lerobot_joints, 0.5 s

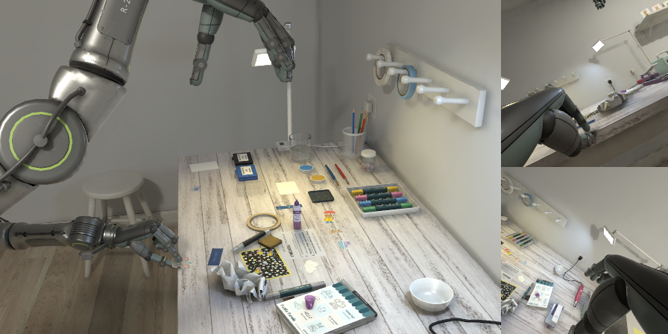R joints 120 4 36 12 -114 29, 707 71 571, 0 0 -100, 100 0 0, 114, tips 18 -13 147, 25 124 148, 5 125 149, -15 125 145, -33 123 122. L joints -15 51 125 14 -17 45, 542 419 13, 70 -26 -67, -69 1 -72, 0, tips 18 -43 148, 19 -66 150, 7 -52 88, -12 -48 79, -26 -47 71. Torso joints 545. Camera 632 -744 771, 9 91 -41, 99 -12 -5
{"right_j1.pos": 119.8, "right_j2.pos": 4.1, "right_j3.pos": 36.4, "right_j4.pos": 12.5, "right_j5.pos": -114.4, "right_j6.pos": 29.1, "right_grip.pos": 100, "right_thumb_x.pos": 17.7, "right_thumb_y.pos": -12.7, "right_thumb_z.pos": 147.0, "right_index_x.pos": 25.1, "right_index_y.pos": 124.1, "right_index_z.pos": 148.4, "right_middle_x.pos": 4.7, "right_middle_y.pos": 124.6, "right_middle_z.pos": 149.1, "right_ring_x.pos": -14.9, "right_ring_y.pos": 125.1, "right_ring_z.pos": 144.7, "right_little_x.pos": -33.4, "right_little_y.pos": 122.9, "right_little_z.pos": 122.4, "left_j1.pos": -14.9, "left_j2.pos": 50.6, "left_j3.pos": 125.4, "left_j4.pos": 14.2, "left_j5.pos": -17.3, "left_j6.pos": 45.1, "left_grip.pos": 0, "left_thumb_x.pos": 18.0, "left_thumb_y.pos": -43.4, "left_thumb_z.pos": 147.8, "left_index_x.pos": 19.2, "left_index_y.pos": -65.5, "left_index_z.pos": 149.7, "left_middle_x.pos": 7.2, "left_middle_y.pos": -51.9, "left_middle_z.pos": 88.3, "left_ring_x.pos": -12.0, "left_ring_y.pos": -47.8, "left_ring_z.pos": 78.6, "left_little_x.pos": -25.8, "left_little_y.pos": -46.8, "left_little_z.pos": 70.6, "t1.pos": 544.9}

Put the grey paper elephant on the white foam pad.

{"right_j1.pos": 119.8, "right_j2.pos": 4.0, "right_j3.pos": 36.3, "right_j4.pos": 12.5, "right_j5.pos": -114.4, "right_j6.pos": 29.1, "right_grip.pos": 100, "right_thumb_x.pos": 17.7, "right_thumb_y.pos": -12.6, "right_thumb_z.pos": 147.0, "right_index_x.pos": 25.1, "right_index_y.pos": 124.1, "right_index_z.pos": 148.4, "right_middle_x.pos": 4.7, "right_middle_y.pos": 124.6, "right_middle_z.pos": 149.1, "right_ring_x.pos": -14.9, "right_ring_y.pos": 125.1, "right_ring_z.pos": 144.7, "right_little_x.pos": -33.4, "right_little_y.pos": 122.9, "right_little_z.pos": 122.4, "left_j1.pos": -15.4, "left_j2.pos": 51.2, "left_j3.pos": 126.0, "left_j4.pos": 12.6, "left_j5.pos": -17.4, "left_j6.pos": 47.2, "left_grip.pos": 0, "left_thumb_x.pos": 19.4, "left_thumb_y.pos": -56.2, "left_thumb_z.pos": 143.3, "left_index_x.pos": 21.9, "left_index_y.pos": -51.9, "left_index_z.pos": 144.9, "left_middle_x.pos": 7.2, "left_middle_y.pos": -51.9, "left_middle_z.pos": 84.3, "left_ring_x.pos": -12.0, "left_ring_y.pos": -47.8, "left_ring_z.pos": 74.6, "left_little_x.pos": -24.8, "left_little_y.pos": -46.8, "left_little_z.pos": 67.6, "t1.pos": 544.9}
